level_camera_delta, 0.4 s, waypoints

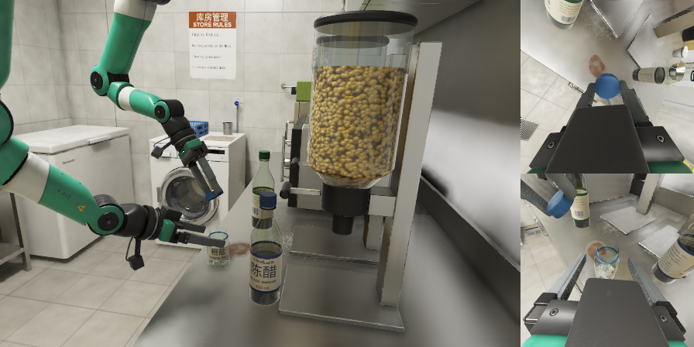R -108 349 693, 71 43 56, 62 0 -79, 80. L -115 279 803, 51 81 -30, 46 -55 -70, 46. Base. Camera 431, 1 27 96, 100 -3 0

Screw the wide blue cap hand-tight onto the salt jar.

R532542525500499501501 L500500500500500500490 B500500500
